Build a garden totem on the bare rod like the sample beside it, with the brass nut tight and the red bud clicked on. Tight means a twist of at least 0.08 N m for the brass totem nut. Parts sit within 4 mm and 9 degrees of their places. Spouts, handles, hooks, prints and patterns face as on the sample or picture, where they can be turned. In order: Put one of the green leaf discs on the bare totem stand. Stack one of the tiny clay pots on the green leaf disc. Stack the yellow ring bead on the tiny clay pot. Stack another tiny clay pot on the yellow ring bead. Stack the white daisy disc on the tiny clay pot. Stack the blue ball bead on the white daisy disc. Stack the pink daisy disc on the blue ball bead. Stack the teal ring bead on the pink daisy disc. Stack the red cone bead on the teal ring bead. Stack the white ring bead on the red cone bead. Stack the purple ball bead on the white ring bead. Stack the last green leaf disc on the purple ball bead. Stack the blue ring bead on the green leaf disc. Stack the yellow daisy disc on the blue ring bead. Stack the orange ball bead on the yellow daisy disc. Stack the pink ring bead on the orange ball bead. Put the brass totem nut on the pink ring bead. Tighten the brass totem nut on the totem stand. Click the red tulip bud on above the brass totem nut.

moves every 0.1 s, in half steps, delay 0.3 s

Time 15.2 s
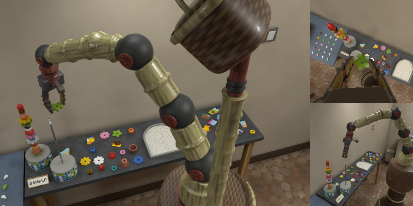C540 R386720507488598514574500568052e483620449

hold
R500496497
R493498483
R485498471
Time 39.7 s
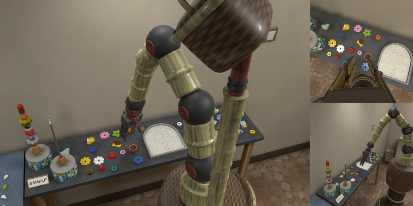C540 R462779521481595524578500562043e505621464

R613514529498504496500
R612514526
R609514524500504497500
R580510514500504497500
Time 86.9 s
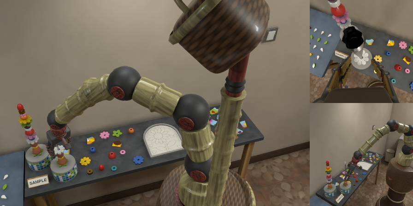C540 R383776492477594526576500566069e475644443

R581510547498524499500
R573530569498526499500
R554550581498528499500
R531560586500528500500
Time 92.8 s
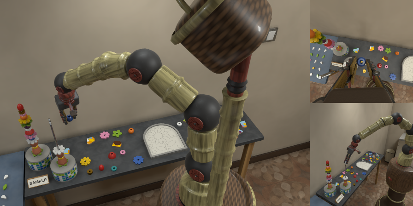C540 R394742512482594530586500552032e489630446

R451458441500486500500
R461490453500486500500
R475510470499488502500
R492512488499494502500
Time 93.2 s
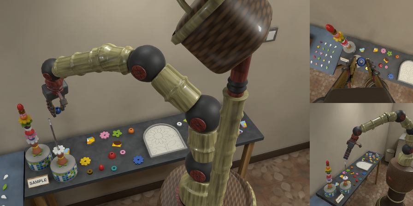C540 R384722501479594527578500563032e490625440

hold
hold
hold
R503498500
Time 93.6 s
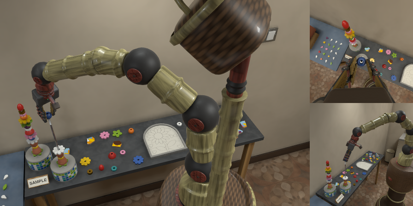C540 R379724495477594525574500568032e488626439

hold
hold
hold
R504496501
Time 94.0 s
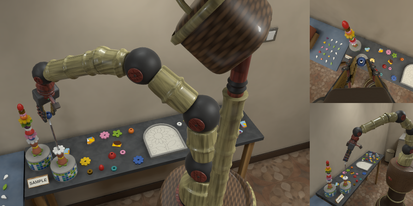C540 R379724495477594525574500568032e488626439

R506496502
hold
hold
hold
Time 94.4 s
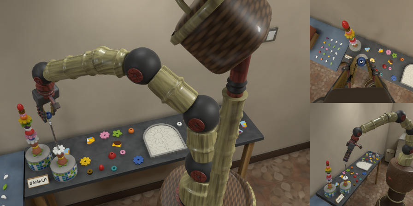C540 R379724495477594525574500568032e488626439

hold
R500500500
R500502500
R502504501
R503504500
R503506500
R503504500
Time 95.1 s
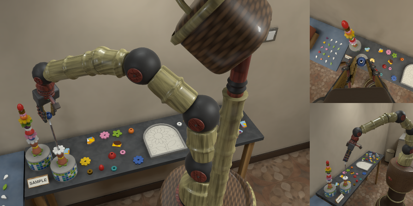C540 R379724496477594525574500568032e488627440

R503504500
R503504500
R503506500
hold
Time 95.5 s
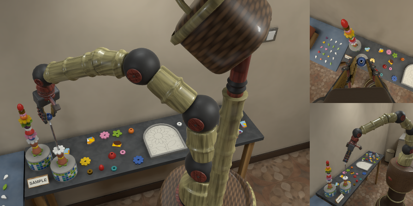C540 R379726495477594525574500568032e487627440

R504500501
hold
hold
hold
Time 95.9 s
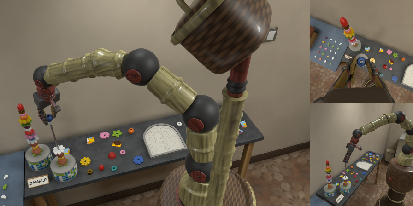C540 R379728495477594525574500568032e487627440

R500520500
R500548500
R500576500
R500586500
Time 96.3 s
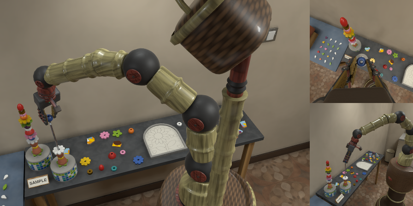C540 R379729496477594525574500568032e486628440

R503592500502500501500
R504590498
R504592498
R503590500
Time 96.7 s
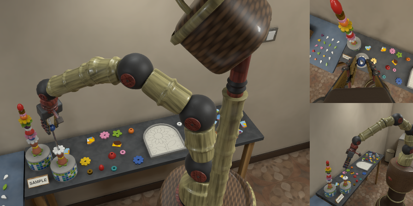C540 R379745496477594525574500568032e482632442

R503580500
R503566500
R503548500
R503530500
